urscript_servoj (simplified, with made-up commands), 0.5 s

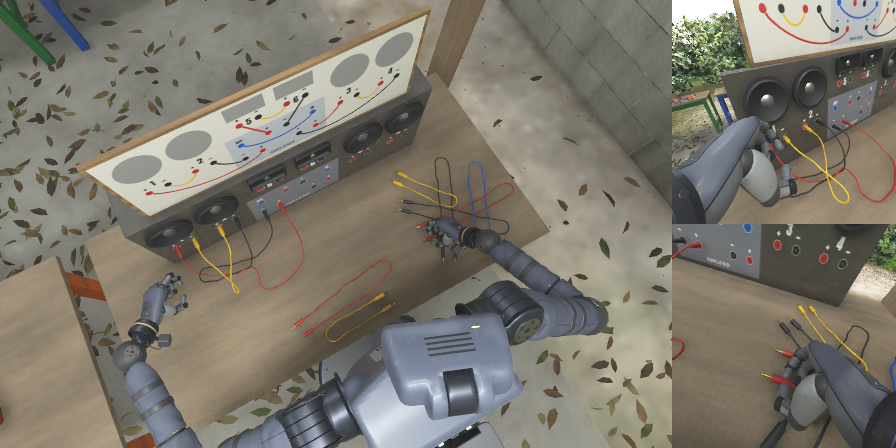R joints -37 47 3 110 58 -28 12, 339 -327 -3, 2 40 -92, 100 -5 0, 0, tips 17 36 106, 19 56 107, 6 43 67, -10 40 60, -21 40 54. L joints -4 59 9 88 112 -54 -30, 506 418 205, 15 -57 -81, -93 19 -31, 12, tips 17 -28 106, 17 -66 108, 7 -44 74, -10 -40 66, -21 -39 60. Torso joints 805. Base. Camera 171 118 1355, 25 -13 -96, -47 -88 0
right: servoj([-0.6452, 0.8191, 0.0469, 1.9143, 1.0178, -0.4862, 0.2083])
right: rq_move(255)
right: set_thumb([0.017, 0.036, 0.106])
right: set_index([0.019, 0.056, 0.107])
right: set_middle([0.006, 0.043, 0.067])
right: set_ring([-0.010, 0.040, 0.060])
right: set_little([-0.021, 0.040, 0.054])
left: servoj([-0.0670, 1.0350, 0.1514, 1.5334, 1.9593, -0.9371, -0.5156])
left: rq_move(224)
left: set_thumb([0.017, -0.028, 0.106])
left: set_index([0.017, -0.066, 0.108])
left: set_middle([0.007, -0.044, 0.074])
left: set_ring([-0.010, -0.040, 0.066])
left: set_little([-0.021, -0.039, 0.060])
set_torso([0.805])
set_base([0.000, 0.000, 0.0000])

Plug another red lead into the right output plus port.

right: servoj([-0.6320, 0.7461, 0.1254, 2.0025, 0.8731, -0.6663, 0.4030])
right: set_thumb([0.021, 0.060, 0.089])
right: set_index([0.023, 0.034, 0.091])
right: set_middle([0.006, 0.044, 0.063])
right: set_ring([-0.010, 0.042, 0.056])
right: set_little([-0.021, 0.041, 0.052])
left: servoj([-0.0655, 1.0346, 0.1506, 1.5314, 1.9598, -0.9380, -0.5167])
left: rq_move(225)
left: set_thumb([0.017, -0.028, 0.107])
left: set_little([-0.021, -0.039, 0.059])
set_base([0.000, 0.000, -0.0001])
